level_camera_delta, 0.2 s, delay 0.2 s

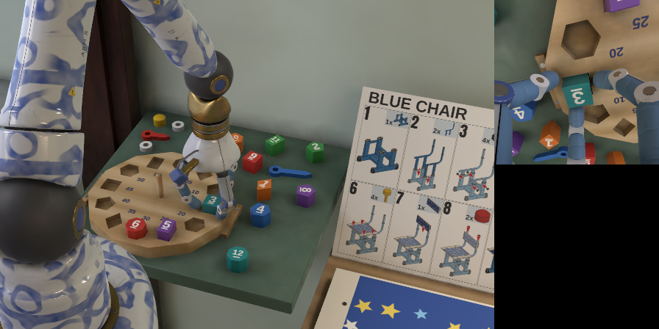R -61 895 1042, 0 100 0, -47 0 89, 40, tips 0 -29 146, 25 14 147, -23 13 147. Base. Camera 935, 0 62 79, 100 0 0

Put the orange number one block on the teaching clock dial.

R501485501500500500498t500502500i497499499m501499499 B500500500
